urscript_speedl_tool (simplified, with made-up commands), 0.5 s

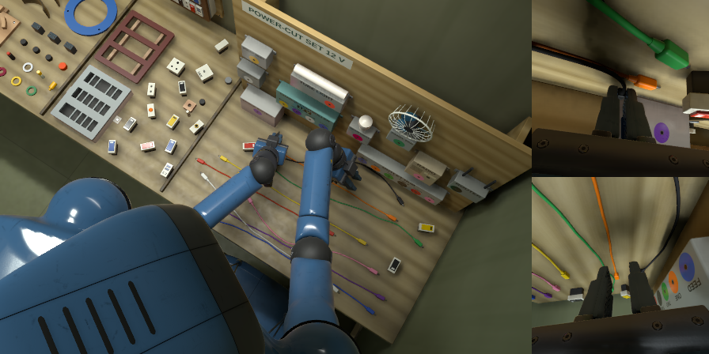R 245 1451 398, 51 82 -27, 46 0 89, 24. L 19 1503 554, 20 70 68, -96 0 28, 10. Base. Camera 1530, -1 96 27, 100 1 0

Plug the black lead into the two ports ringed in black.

right: speedl(in_tool([0.000, 0.000, 0.000, 0.00, 0.00, 0.00]), a=5)
right: rq_move(189)
left: speedl(in_tool([-0.032, 0.049, -0.167, -0.15, 0.01, -0.14]), a=5)
left: rq_move(255)
set_base([0.000, 0.000, 0.000])
